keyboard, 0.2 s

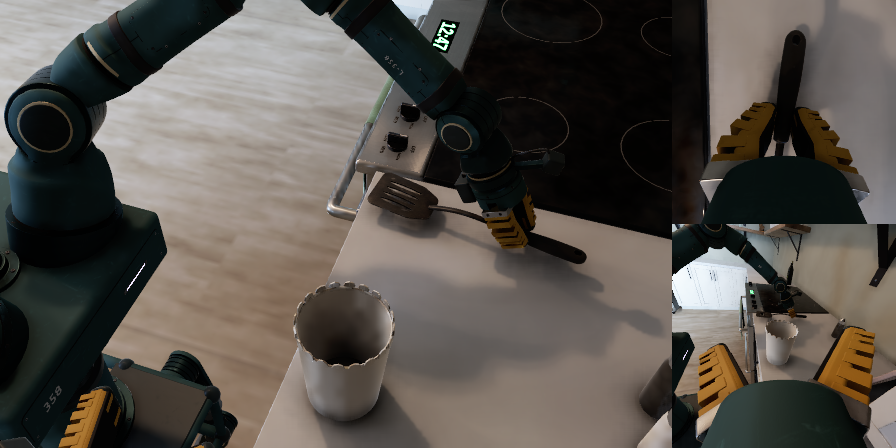R -139 518 258, 58 7 81, 79 -30 -54, 87. L 266 754 679, 46 86 -22, -45 1 -89, 15. Camera 798, 0 74 68, 100 0 0

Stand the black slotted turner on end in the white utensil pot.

L> a5 r47 s6 q2 l4 x7
